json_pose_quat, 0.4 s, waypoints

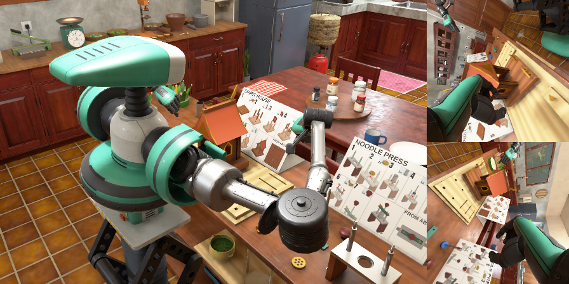R 456 -254 412, 61 -10 -78, 17 99 0, 20, tips 15 22 124, 15 71 126, 7 43 74, -10 40 66, -22 39 60. L 435 474 254, 46 -3 -89, 5 100 -1, 13, tips 15 -27 124, 15 -66 125, 7 -43 74, -10 -40 66, -22 -39 60. Base. Camera -404 -795 986, 56 66 -51, 76 -65 0
{"right": {"position": [0.456, -0.254, 0.412], "rotation": [0.328, 0.081, 0.941, -0.027], "gripper": 0.020, "thumb": [0.015, 0.022, 0.124], "index": [0.015, 0.071, 0.126], "middle": [0.007, 0.043, 0.074], "ring": [-0.010, 0.040, 0.066], "little": [-0.022, 0.039, 0.060]}, "left": {"position": [0.435, 0.474, 0.254], "rotation": [0.239, 0.023, 0.971, -0.012], "gripper": 0.013, "thumb": [0.015, -0.027, 0.124], "index": [0.015, -0.066, 0.125], "middle": [0.007, -0.043, 0.074], "ring": [-0.010, -0.040, 0.066], "little": [-0.022, -0.039, 0.060]}, "base": [0.000, 0.000, 0.000]}

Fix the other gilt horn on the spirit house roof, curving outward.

{"right": {"position": [0.456, -0.254, 0.411], "gripper": 0.021, "thumb": [0.016, 0.022, 0.124], "little": [-0.021, 0.039, 0.059]}, "left": {"position": [0.410, 0.487, 0.092], "rotation": [0.254, 0.024, 0.967, -0.007], "middle": [0.006, -0.044, 0.073], "little": [-0.021, -0.039, 0.060]}}
